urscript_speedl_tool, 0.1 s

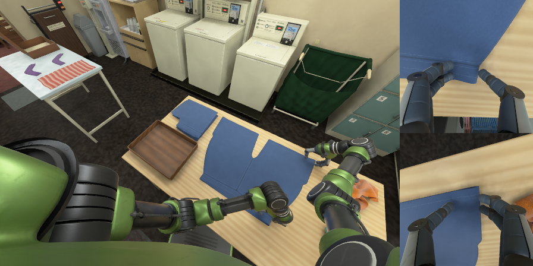R 646 772 349, 0 100 0, 75 0 -67, 45, tips 0 -31 145, 12 31 146, -12 31 146. L 314 773 68, 0 100 0, 79 0 -62, 45, tips 0 31 146, 12 -30 147, -12 -30 147. Base. Head 14 54. Camera 1604, -1 82 58, 100 1 0

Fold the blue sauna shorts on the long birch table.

speedl(in_tool([0.000, -0.001, 0.024, 0.00, 0.00, 0.00]), a=5) # right
rq_move(165) # right
set_thumb([0.000, 0.000, 0.000]) # right
set_index([0.000, 0.000, 0.000]) # right
set_middle([0.000, 0.000, 0.000]) # right
speedl(in_tool([-0.003, -0.005, 0.023, 0.00, 0.00, 0.00]), a=5) # left
rq_move(163) # left
set_thumb([0.000, 0.000, 0.000]) # left
set_index([0.000, 0.000, 0.000]) # left
set_middle([0.000, 0.000, 0.000]) # left
set_base([0.000, 0.000, 0.00])
set_head([0.00, 0.00])
